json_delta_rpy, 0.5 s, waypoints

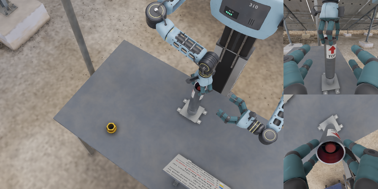R 376 1 299, 0 -1 -100, -52 -85 1, 50, tips 19 -32 131, 19 34 131, -19 34 131, -19 -34 131. L 394 153 305, -13 -99 0, -99 13 0, 85, tips 18 50 131, 19 -51 131, -19 -51 131, -19 50 131. Base. Camera 1036 175 1477, -35 -29 -89, -59 81 -3

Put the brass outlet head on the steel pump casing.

{"right": {"position": {"x": 0.3, "y": -0.3, "z": 0.3}, "rotation": {"roll": 0.2, "pitch": -0.2, "yaw": -46.1}, "grip": 0.27, "thumb": {"thumb_x": 0.0, "thumb_y": 11.2, "thumb_z": -2.3}, "index": {"index_x": 0.0, "index_y": -16.1, "index_z": -2.4}, "middle": {"middle_x": 0.0, "middle_y": -15.8, "middle_z": -2.4}, "ring": {"ring_x": 0.0, "ring_y": 16.2, "ring_z": -2.4}}, "left": {"rotation": {"roll": 0.1, "pitch": 0.0, "yaw": 0.4}, "grip": 0.77, "thumb": {"thumb_x": 0.0, "thumb_y": -0.1, "thumb_z": 0.0}, "index": {"index_x": 0.0, "index_y": -0.2, "index_z": -0.4}, "middle": {"middle_x": 0.0, "middle_y": -0.6, "middle_z": 0.6}, "ring": {"ring_x": 0.0, "ring_y": 0.4, "ring_z": -0.1}}, "base": {"forward": -0.3, "left": 0.4, "turn_left": 0.0}}
